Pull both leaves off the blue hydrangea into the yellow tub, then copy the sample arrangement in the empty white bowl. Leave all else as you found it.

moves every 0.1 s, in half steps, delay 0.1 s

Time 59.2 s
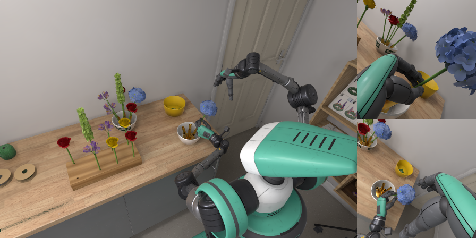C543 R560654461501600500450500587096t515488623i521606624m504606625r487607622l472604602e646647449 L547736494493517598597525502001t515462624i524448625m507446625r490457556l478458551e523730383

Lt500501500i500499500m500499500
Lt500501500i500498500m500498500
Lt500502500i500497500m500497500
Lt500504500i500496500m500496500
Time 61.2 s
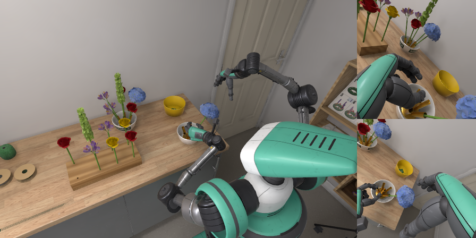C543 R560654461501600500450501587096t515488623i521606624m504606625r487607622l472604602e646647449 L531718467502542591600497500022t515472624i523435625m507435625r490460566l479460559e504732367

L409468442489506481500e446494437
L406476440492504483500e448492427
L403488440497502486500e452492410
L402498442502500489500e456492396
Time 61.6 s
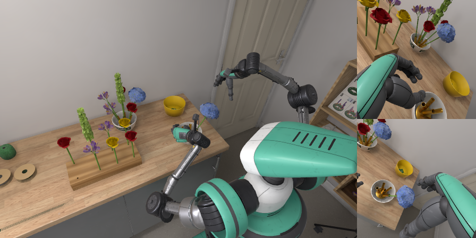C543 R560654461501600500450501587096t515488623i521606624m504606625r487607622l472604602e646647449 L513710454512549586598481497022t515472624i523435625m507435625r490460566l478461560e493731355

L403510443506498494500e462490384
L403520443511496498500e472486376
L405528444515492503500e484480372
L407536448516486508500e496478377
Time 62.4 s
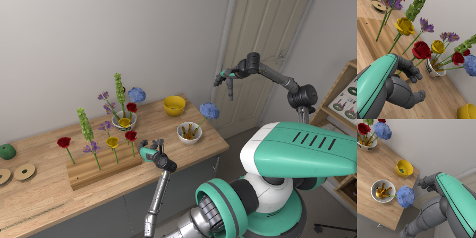C543 R560654460501600500450500587096t515488623i521606624m504606625r487607622l472604602e646647449 L474720432501533594598483504022t515472624i523435625m507435625r490460566l478461560e488725308

L439560476519472518500e590578491
L446558483518470519500e611592514
L458552491515472517500e610586533
L469544499511476512500e594568543
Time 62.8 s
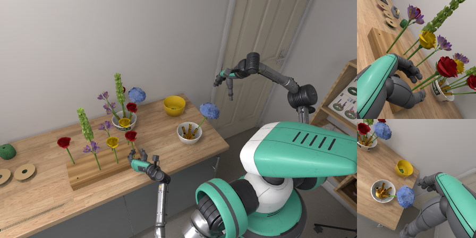C543 R560654461501600500450501587096t515488623i521606624m504606625r487607622l472604602e646647449 L460731427480518596598495521022t515472624i523435625m507435625r490460566l478461560e504739304

L479532510509480508500e563546547
L486522517506486506500e534526542
L493510514
hold
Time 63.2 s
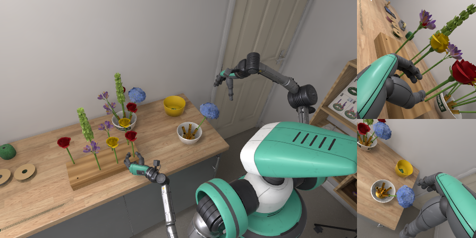C543 R560654461501600500451501587096t515488623i521606624m504606625r487607622l472604602e646647449 L454737428466510594594500534022t515472624i523435625m507435625r490460566l478461560e518749312

hold
L501498498
L501498503
L500500514
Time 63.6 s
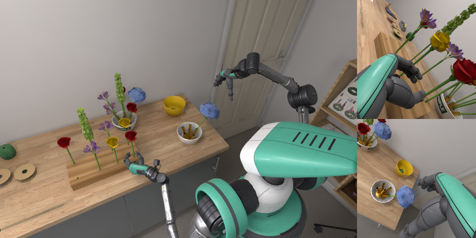C543 R560654461501600500450500587096t515488623i521606624m504606625r487607622l472604602e646647449 L454738429466510593594500535022t515472624i523435625m507435625r490460566l478461560e518749314

L500502529
L502504537
L499504538t500498500i500502500m499502500
L497504534i500501500m499501500
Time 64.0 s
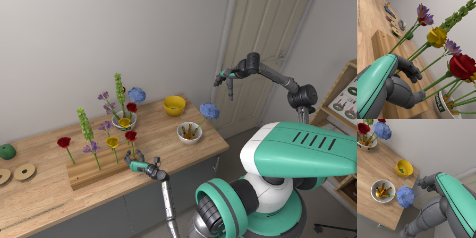C543 R560654461501600500451500587096t515488623i521606624m504606625r487607622l472604602e646647449 L454738434466510593594500535022t515472624i523435625m507435625r490460566l478461560e518750319

L495502526t500496500i500502500m500502500r500499498l501499498
L497500512t500500501i501500500m500499500r500499500l501500500
L498500503t500497499i500502499m500502499r500500499l500500499
Lt500499500i500502500m500502500r500500501l500500501
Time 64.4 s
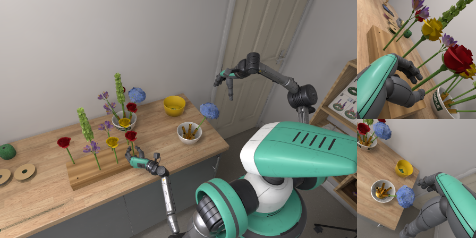C543 R560654461501600500451500587096t515488623i521606624m504606625r487607622l472604602e646647449 L453739439465510593594501535018t515469624i524437625m506437625r490459565l479461559e518751324

Lt500495500i500504501m500504501
Li500503501m500503501r500500501
Lt500496500i500505500m500505500
Lt500495500i500507500m500506500
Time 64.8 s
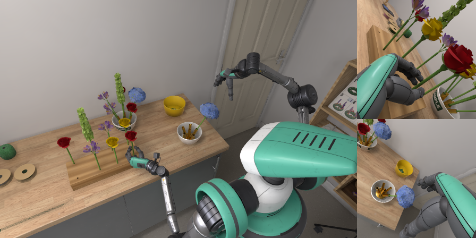C543 R560654461501600500451500587096t515488623i521606624m504606625r487607622l472604602e646647449 L453739439465510593594500535010t515465625i524440626m506440626r490460566l479461560e518751324

Lt500495500i500506500m500505500
Lt500497500i500507500m500505500
Lt500496498i499503498m500502498
Lt500495498r500500498l500500498
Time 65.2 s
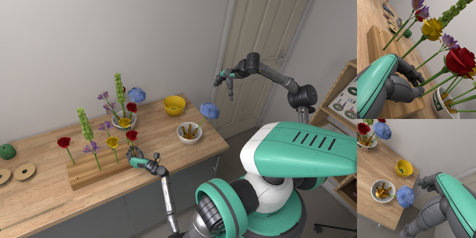C543 R560654461501600500451500587096t515488623i521606624m504606625r487607622l472604602e646647449 L453739439465510593594500535004t515464625i524446627m506445626r490460566l479461560e518751324

Li499501498r500500497
Ll500500497
Lr500500497
hold
Lm500502500r500499498l500499498
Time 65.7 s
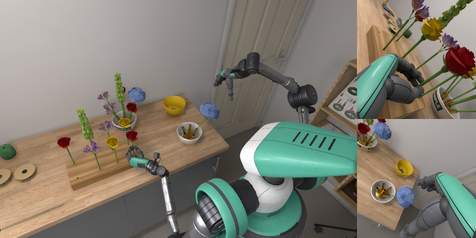C543 R560654461501600500450500587096t515488623i521606624m504606625r487607622l472604602e646647449 L453739439465510593594501535004t515463625i524445625m506444625r490460562l478461557e518751324

Lt500498499i500501500m500501500r500499500l500500499
Lt500501500i500501500m500500499r500500501l500500501
Li500499500m500499500
Lt500502500i500498500m500498500
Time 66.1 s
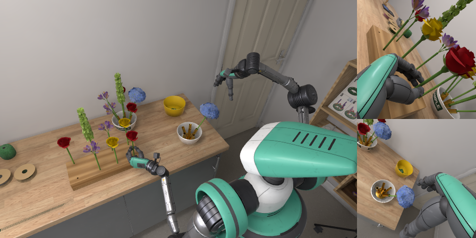C543 R560654461501600500450500587096t515488623i521606624m504606625r487607622l472604602e646647449 L453739439465510593594501535005t515464625i524445626m507444625r490459562l478460556e518751324

Lt500502500i500497500m500497500
Lt500503500i500497500m500497500
Li500496500m500497500r500500502l500500501
hold
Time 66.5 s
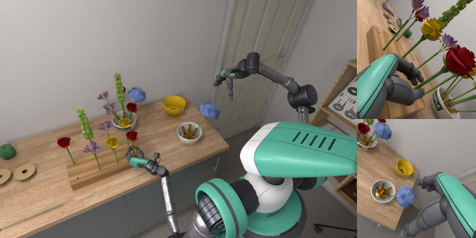C543 R560654461501600500450500587096t515488623i521606624m504606625r487607622l472604602e646647449 L453739439465510593594501535011t515467625i524441626m507441625r490460563l478460557e518751324

Lr500500502l501500502
Lr500500502
hold
L499500502
L498500503t500494500i500506500m500505500
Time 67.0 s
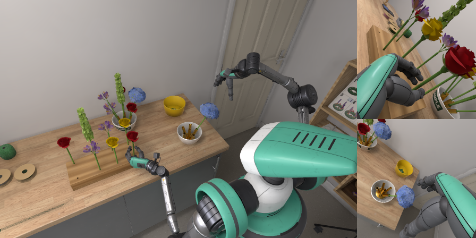C543 R560654461501600500450500587096t515488623i521606624m504606625r487607622l472604602e646647449 L453739439465510593594501535014t515467625i524439626m507439625r490460566l479461559e518751324

hold
Lt500494500i500506500m500505500
Lt500495500i500507500m500505500
Lt500498499i499502499m500501499
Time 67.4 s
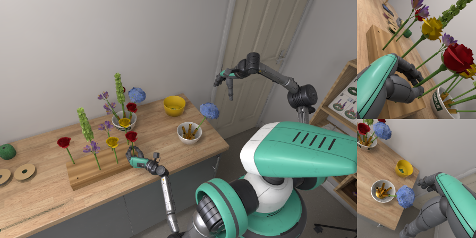C543 R560654461501600500450501587096t515488623i521606624m504606625r487607622l472604602e646647449 L453739440465510593594501535004t515463625i524445626m507444625r490460566l479460559e518751325

Lt500495498i499502498m499502499r500500498l500500499
Lm499501499r500500497l500500498
Lt501493498i500503499m500504499
Lm500504499r500500497l500500498
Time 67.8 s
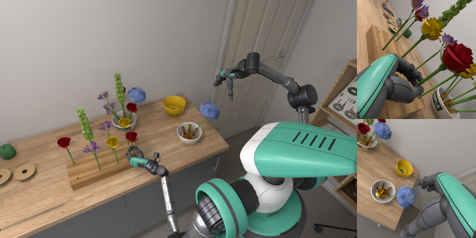C543 R560654461501600500451500587096t515488623i521606624m504606625r487607622l472604602e646647449 L453739440465510593594501535002t515461624i524446625m506444625r490460564l479460558e518751325

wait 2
Lt500497499i499501499m500502499
Lt500499500i500499500m501500500r500500501l500500501
Lt500501500m500499500
Lt500502500i500498500m500498500
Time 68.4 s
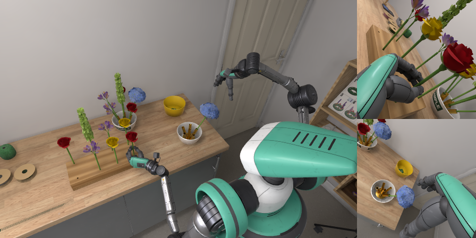C543 R560654461501600500450500587096t515488623i521606624m504606625r487607622l472604602e646647449 L453739440465510593594501535002t515462624i524446625m507445626r490460562l478460556e518751325

Lt500502500i500498500m500497500
Lt500503500i500497500m500497500
Lt500504500i500494500m500496500r500500501l500500501
Lr500500502
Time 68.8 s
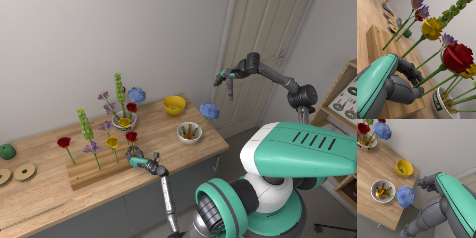C543 R560654461501600500451500587096t515488623i521606624m504606625r487607622l472604602e646647449 L453739440465510593594501535007t515464625i524444625m507442626r490460563l478460557e518751325

Ll500500502
Lr500500502
L501498498l501500501
L502498494
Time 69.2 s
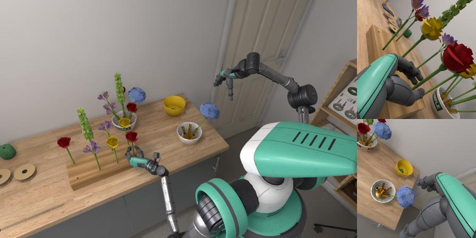C543 R560654461501600500450501587096t515488623i521606624m504606625r487607622l472604602e646647449 L453739440465510593594501535014t515467624i524438625m507439626r490460565l478460559e518751325

L502498494t500495500i500505500m500506500r500500501
hold
Lt500495500i500505500m499506500
Lt500495500i500505500m499506500
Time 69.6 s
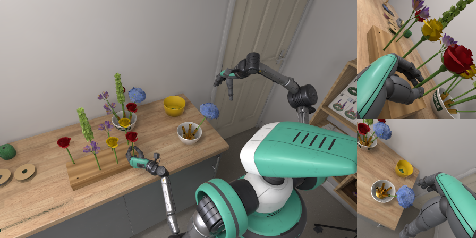C543 R560654461501600500451500587096t515488623i521606624m504606625r487607622l472604602e646647449 L453739439466510593594500535006t515464625i524443625m507443626r490460566l479460559e518751324

Lt500500499i500505500m500501499
Li499506500
Lt501493498i499501499m500504498
Lt501491498m500505499r500500497l500500498
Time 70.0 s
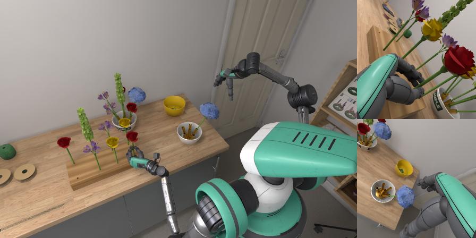C543 R560654461501600500450501587096t515488623i521606624m504606625r487607622l472604602e646647449 L453739439465510593594501535005t515465624i524447626m507445625r490460566l479460559e518751324

hold
Lt500493498i499502499l500500497
Lm499505498r500499498
Lr499499498l500500498
hold
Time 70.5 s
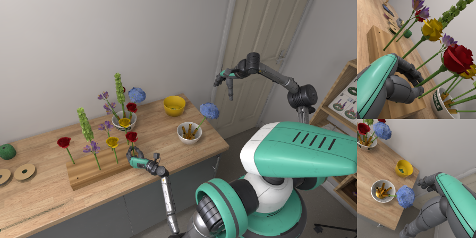C543 R560654461501600500451500587096t515488623i521606624m504606625r487607622l472604602e646647449 L453739439465510593594501535003t515463624i523445625m507445626r490459562l479460556e518751324

L501490498t501491498i500504499m499507497r500499498l500499498e494496498
L501472498r500499497e487496501
L500452500l501499498e485494504
L500444500t501490497r500499497l500499498e483494508
L500444500e483492508
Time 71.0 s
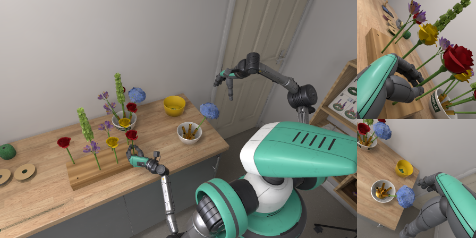C543 R560654461501600500451501587096t515488623i521606624m504606625r487607622l472604602e646647449 L453734439465510593594501535002t515463625i524446625m506445626r490458559l479459554e516750324

L500454500e486496507
L500468500e491496506
L500486500e495498504
hold
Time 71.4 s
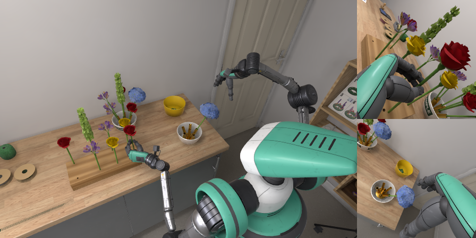C543 R560654461501600500451501587096t515488623i521606624m504606625r487607622l472604602e646647449 L453724439465510593594501535002t515463625i524446626m506446626r490457557l478459552e513749325

hold
hold
L517488511498506499500
L533478527496512499500
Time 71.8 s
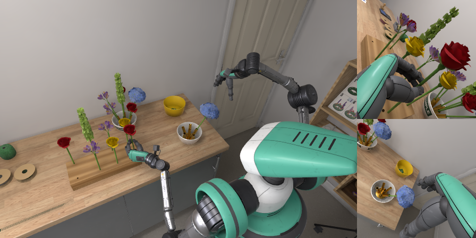C543 R560654461501600500451501587096t515488623i521606624m504606625r487607622l472604602e646647449 L453724439466510593594501535002t515463625i524446626m506446626r490457557l478459552e513749326

L551476546496516499500e488496526
L563482561496520499500e488496536
L574486573493522500500e493496546
L579490579493524500500e498496554
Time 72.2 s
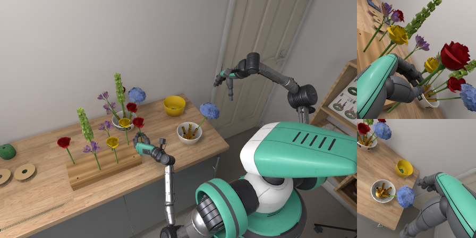C543 R560654461501600500451500587096t515488623i521606624m504606625r487607622l472604602e646647449 L465720449477513596597501523002t515462625i524446626m506446626r490457557l478459552e511748330

L580492582493524500500e502494559
L580492582493524500500t500491497m500507496r500500499l500500499e505494561
L582492583492522502500e507490565
L583494582492522502500e509486566
